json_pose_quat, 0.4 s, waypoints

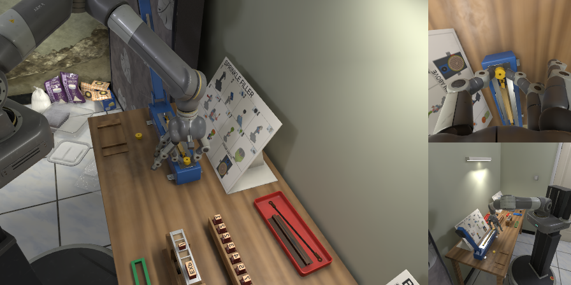R 439 -292 98, 0 0 -100, -58 81 0, 19, tips 0 -21 175, 30 105 172, 0 21 178, -30 97 176. Base. Camera -217 -700 868, 67 32 -67, 48 -88 6
{"arm": {"position": [0.439, -0.292, 0.098], "rotation": [0.000, 0.306, -0.952, 0.002], "gripper": 0.019, "thumb": [0.000, -0.021, 0.175], "index": [0.030, 0.105, 0.172], "middle": [0.000, 0.021, 0.178], "ring": [-0.030, 0.097, 0.176]}, "base": [0.000, 0.000, 0.000]}

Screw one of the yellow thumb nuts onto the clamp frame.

{"arm": {"position": [0.441, -0.286, 0.098], "rotation": [0.000, 0.422, -0.907, 0.002], "gripper": 0.025, "thumb": [0.000, -0.025, 0.176], "index": [0.030, 0.104, 0.172], "middle": [0.000, 0.024, 0.178]}}
